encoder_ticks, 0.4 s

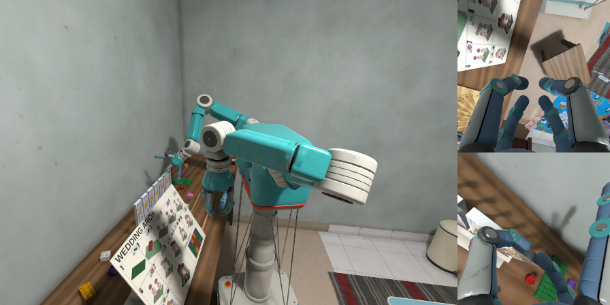R joints 112 48 -125 118 -136 61 37, 533 -225 202, 70 -17 -70, -24 -97 -1, 13, tips 0 -14 109, 93 0 111, 0 13 108, -93 0 112. L joints 60 113 -36 128 -60 95 -89, 285 412 359, 0 0 -100, -62 -79 0, 23, tips 0 18 123, 18 0 123, 0 -18 123, -18 0 123. Torso joints 449. Base. Camera 324 920 710, -12 -93 -33, -99 12 3
3320,2600,629,3392,505,2744,2473,13,0,-14,109,93,0,111,0,13,108,-93,0,112,2728,3330,1633,3502,1365,3131,1031,23,0,18,123,18,0,123,0,-18,123,-18,0,123,449,0,0,2048

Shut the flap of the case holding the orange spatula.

3375,2634,645,3417,566,2747,2426,24,0,-18,111,97,0,108,0,19,110,-94,0,110,2729,3328,1633,3502,1365,3132,1031,23,0,19,123,18,0,124,0,-18,123,-18,0,123,449,0,0,2048
